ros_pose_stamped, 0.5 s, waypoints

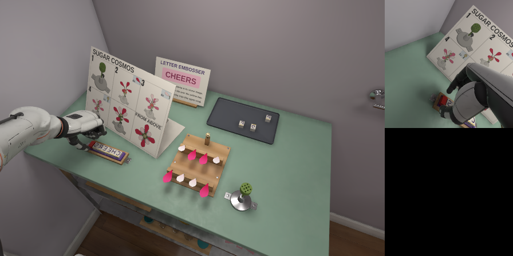R 514 361 929, 0 0 -100, 100 2 0, 20, tips 21 37 177, 21 97 178, 9 59 101, -14 58 89, -31 56 82. Base. Camera 194 -188 1634, 58 23 -78, 37 -93 0
pose: {position: {x: 0.5138, y: 0.3610, z: 0.9288}, orientation: {x: 0.699, y: 0.715, z: 0.002, w: 0.001}}
gripper: {position: 0.0202}
thumb: {thumb_x: 0.0211, thumb_y: 0.0367, thumb_z: 0.1770}
index: {index_x: 0.0212, index_y: 0.0975, index_z: 0.1782}
middle: {middle_x: 0.0092, middle_y: 0.0591, middle_z: 0.1009}
ring: {ring_x: -0.0144, ring_y: 0.0579, ring_z: 0.0892}
little: {little_x: -0.0309, little_y: 0.0565, little_z: 0.0816}
base: {forward: 0.0000, left: 0.0000, turn_left: 0.000}

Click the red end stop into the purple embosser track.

pose: {position: {x: 0.5055, y: 0.2961, z: 0.9813}, orientation: {x: 0.699, y: 0.715, z: 0.001, w: 0.001}}
gripper: {position: 0.0307}
thumb: {thumb_x: 0.0211, thumb_y: 0.0297, thumb_z: 0.1769}
index: {index_x: 0.0212, index_y: 0.1035, index_z: 0.1782}
middle: {middle_x: 0.0093, middle_y: 0.0608, middle_z: 0.1047}
ring: {ring_x: -0.0143, ring_y: 0.0569, ring_z: 0.0940}
little: {little_x: -0.0305, little_y: 0.0555, little_z: 0.0848}
